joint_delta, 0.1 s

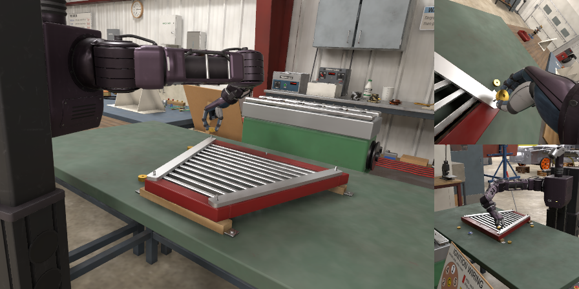R joints 94 45 -105 70 133 -67 -77, 544 -187 101, 0 0 -100, 0 100 0, 19, tips 13 22 104, 20 54 105, 5 53 105, -9 36 47, -18 35 43. Torso joints 653. Base. Camera -447 -582 335, 90 34 -27, 37 -93 7

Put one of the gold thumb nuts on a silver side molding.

R496498501497499502498485t500508498i499496499m500497499r500500500l501499501 B500500500
